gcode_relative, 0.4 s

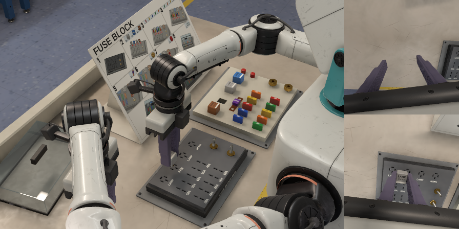R 427 64 70, 0 -1 -100, 13 -99 0, 27. L 391 334 146, 0 0 -100, 32 -95 0, 80. Base. Camera -100 726 953, 46 -59 -66, -79 -62 0

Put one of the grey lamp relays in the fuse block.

T1 G91 G1 X-4.8 Y24.9 Z-14.0 A0.0 B0.0 C0.0 S0.0
